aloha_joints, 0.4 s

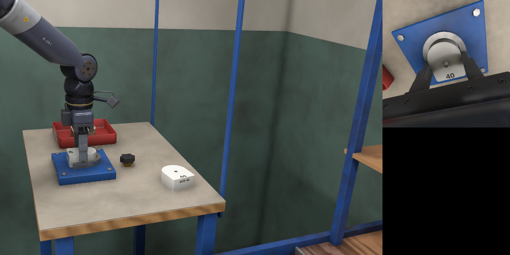R joints -14 32 96 -1 51 -155, 462 102 851, 0 -1 -100, -17 -98 1, 55. Torso joints 428. Camera 106 -911 1296, 53 78 -33, 84 -55 7
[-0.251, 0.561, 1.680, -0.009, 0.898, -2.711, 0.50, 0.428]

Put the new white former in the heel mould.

[-0.250, 0.564, 1.676, -0.010, 0.898, -2.712, 0.60, 0.428]
